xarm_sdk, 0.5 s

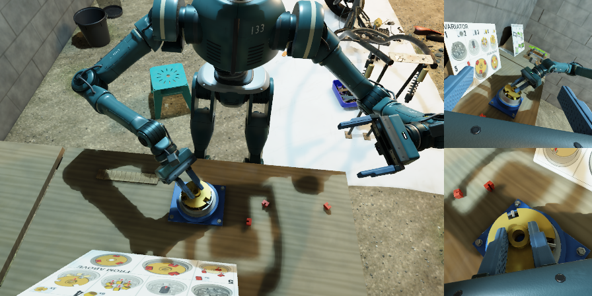R 511 -81 943, 45 60 -66, 80 -61 -1, 27. L 485 290 1186, 28 -96 -7, -94 -28 18, 110. Base. Camera 858 13 1703, -55 -3 -83, -9 100 2
right.set_servo_cartesian([510.5, -80.8, 942.9, -179.0, -48.9, 51.9])
right.set_gripper_position(211)
left.set_servo_cartesian([485.1, 289.7, 1185.9, 111.4, -79.0, -5.0])
left.set_gripper_position(850)
base.move(0.0, 0.0, 0.0)

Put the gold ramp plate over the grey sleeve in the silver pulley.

right.set_servo_cartesian([511.1, -79.7, 937.8, -179.3, -48.8, 51.9])
right.set_gripper_position(150)
left.set_servo_cartesian([484.9, 289.7, 1186.0, 111.4, -79.0, -5.0])
